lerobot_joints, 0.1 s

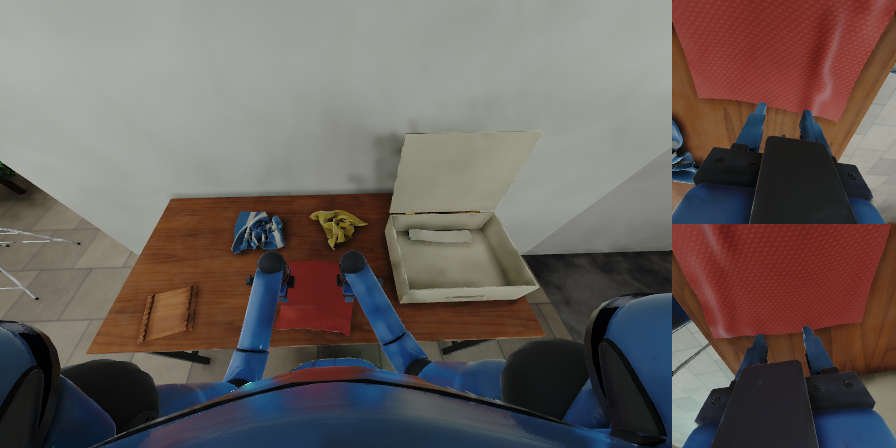R joints -26 -1 104 0 -103 -59, 394 -64 67, 0 0 -100, 100 -9 0, 52. L joints -8 -5 108 0 -103 -87, 401 168 68, 0 0 -100, -100 9 0, 50. Torso joints 756. Base. Camera 104 -3 873, 60 -2 -80, -4 -100 0
{"right_j1.pos": -25.9, "right_j2.pos": -0.9, "right_j3.pos": 103.6, "right_j4.pos": 0.0, "right_j5.pos": -102.8, "right_j6.pos": -59.3, "right_grip.pos": 56, "left_j1.pos": -8.3, "left_j2.pos": -4.7, "left_j3.pos": 107.8, "left_j4.pos": 0.0, "left_j5.pos": -103.0, "left_j6.pos": -86.8, "left_grip.pos": 53, "t1.pos": 755.9, "forward.pos": 0.0, "left.pos": 0.0, "turn_left.pos": 0.0}

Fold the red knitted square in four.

{"right_j1.pos": -25.8, "right_j2.pos": -1.0, "right_j3.pos": 103.6, "right_j4.pos": 0.0, "right_j5.pos": -102.8, "right_j6.pos": -59.3, "right_grip.pos": 56, "left_j1.pos": -8.5, "left_j2.pos": -4.6, "left_j3.pos": 107.6, "left_j4.pos": 0.0, "left_j5.pos": -103.1, "left_j6.pos": -86.7, "left_grip.pos": 56, "t1.pos": 755.9, "forward.pos": 0.0, "left.pos": -0.2, "turn_left.pos": 0.0}
